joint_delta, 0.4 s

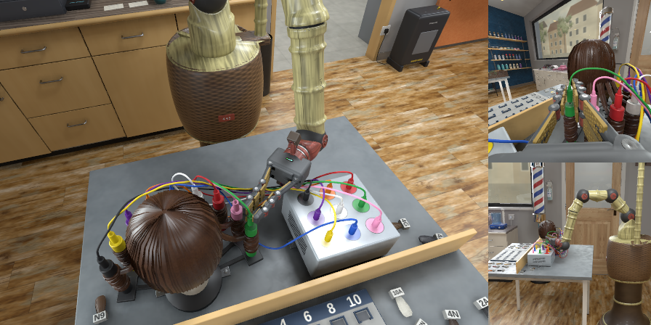R joints -19 43 36 86 -114 87 -14, 723 -31 172, 68 -73 5, -74 -68 1, 12. Torso joints 232. Base. Camera 1037 -115 674, -66 14 -74, 23 97 -2

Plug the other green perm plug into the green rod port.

R502521501484499499504488 B500500500
